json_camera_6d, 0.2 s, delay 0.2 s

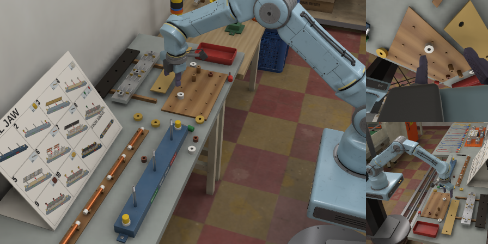R -20 -134 1553, 1 75 66, -52 -56 65, 64. Base. Camera 1003, 0 -75 -66
{"arm": {"position": [-0.020, -0.134, 1.553], "rotation": [-0.851, 0.349, -0.392, -0.525, -0.555, 0.645], "gripper": 0.064}, "base": [0.000, 0.000, 0.000]}

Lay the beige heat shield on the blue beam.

{"arm": {"position": [-0.018, -0.174, 1.610], "rotation": [-0.649, 0.501, -0.573, -0.761, -0.424, 0.491], "gripper": 0.064}, "base": [0.000, 0.000, 0.000]}
